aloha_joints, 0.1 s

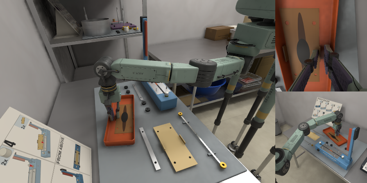R joints -41 100 92 50 82 95 -100, 875 185 833, 0 1 -100, 100 2 0, 14. Torso joints 562. Base. Camera 749 674 1281, 2 -84 -55, -100 2 -6
[-0.717, 1.744, 1.600, 0.873, 1.424, 1.664, -1.750, 0.12, 0.562, 0.000, 0.000, 0.000]

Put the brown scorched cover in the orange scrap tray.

[-0.715, 1.751, 1.597, 0.868, 1.422, 1.671, -1.748, 0.12, 0.562, 0.000, 0.000, 0.000]
